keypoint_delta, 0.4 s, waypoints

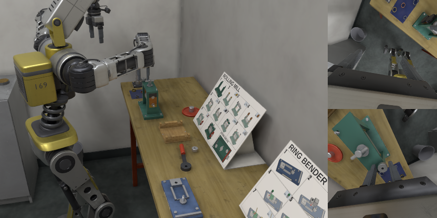R -101 649 1587, 0 100 0, -100 0 9, 34. L -352 472 1707, 0 100 0, 55 0 -83, 110. Base. Camera 815, 0 46 89, 100 -1 0

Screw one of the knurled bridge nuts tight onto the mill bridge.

R499500500490500500514501500 L500500500 B500500500
